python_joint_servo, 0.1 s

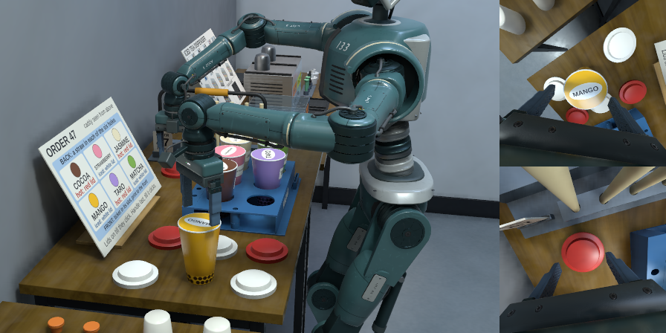R joints 93 25 -118 71 -78 66 -37, 554 -171 59, 0 -1 -100, -98 17 0, 83. L joints 79 73 -78 98 -93 92 -121, 435 419 165, -1 1 -100, 58 -82 -1, 99. Torso joints 457. Base. Camera 325 1662 769, 1 -93 -38, -100 -1 1
right.servo_j([1.618, 0.433, -2.055, 1.237, -1.370, 1.155, -0.645])
right.gripper.move(0.083)
left.servo_j([1.383, 1.282, -1.370, 1.706, -1.623, 1.614, -2.109])
left.gripper.move(0.099)
torso.move(0.457)
base.move(0.000, 0.000, 0.000)

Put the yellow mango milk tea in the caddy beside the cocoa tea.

right.servo_j([1.619, 0.432, -2.055, 1.238, -1.369, 1.157, -0.644])
left.servo_j([1.366, 1.273, -1.376, 1.701, -1.632, 1.593, -2.105])
